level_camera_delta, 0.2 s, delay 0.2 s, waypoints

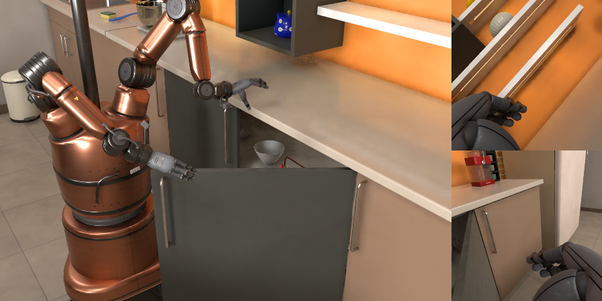R -150 767 1382, 50 60 62, 75 5 -66, 81, tips 13 -10 103, 18 89 104, 3 90 105, -11 90 102. L 105 703 1784, 66 70 28, -64 72 -28, 81, tips 13 11 103, 17 -89 104, 3 -90 105, -11 -90 102. Camera 1685, -1 46 89, 100 2 0

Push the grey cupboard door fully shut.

R530580520499502499500i500500500r500500500 L535425535501506496500t500500500i500500500m500500500r500500501
